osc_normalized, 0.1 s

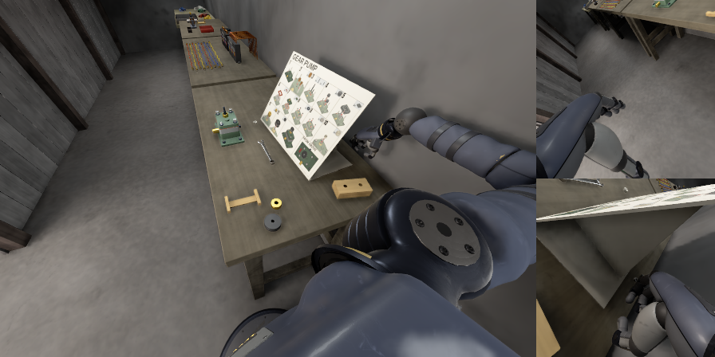R 282 -696 943, -7 -22 -97, 99 -16 -4, 13, tips 18 28 107, 18 67 108, 6 44 74, -10 40 66, -22 39 60. L 400 398 1094, 0 0 -100, -87 50 0, 96, tips 15 12 123, 21 -106 124, 4 -106 125, -13 -107 122, -28 -104 102. Base. Head -42 48. Camera 109 -53 1418, 50 -45 -74, -67 -74 0

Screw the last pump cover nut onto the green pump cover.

[0.022, -0.027, -0.003, -0.013, -0.001, 0.004, 0.73, 0.000, 0.000, 0.000, 0.000, 0.000, 0.000, 0.000, 0.000, 0.000, 0.000, 0.000, 0.000, 0.000, 0.000, 0.000, 0.000, 0.000, 0.000, 0.000, 0.000, 0.000, -1.00, 0.000, 0.000, 0.000, 0.000, 0.000, 0.000, 0.000, 0.000, 0.000, 0.000, 0.000, 0.000, 0.000, 0.000, 0.000, 0.000, 0.000, 0.000, 0.000, 0.000]
